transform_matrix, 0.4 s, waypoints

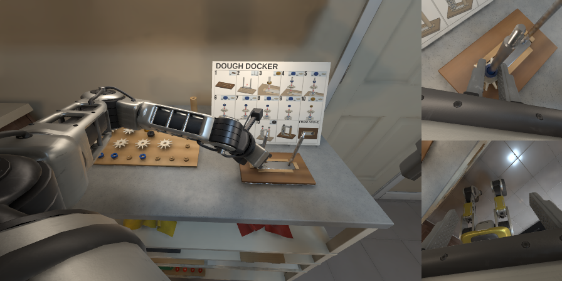R 319 -121 288, 0 0 -100, 0 -100 0, 110. L 482 122 60, 66 -25 -71, -36 -93 0, 20. Base. Head 35 40. Camera 110 49 412, 63 44 -64, 57 -82 0
right matrix: 1.000 0.000 0.000 0.319 0.000 -1.000 0.000 -0.121 0.000 0.000 -1.000 0.288; gripper: 0.110
left matrix: 0.663 -0.359 0.657 0.482 -0.254 -0.933 -0.253 0.122 0.704 0.001 -0.710 0.060; gripper: 0.020
base: 0.000 0.000 0.000
head: 0.612 0.697

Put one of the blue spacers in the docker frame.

left matrix: 0.662 -0.359 0.658 0.481 -0.254 -0.933 -0.254 0.122 0.705 0.001 -0.709 0.049; gripper: 0.012
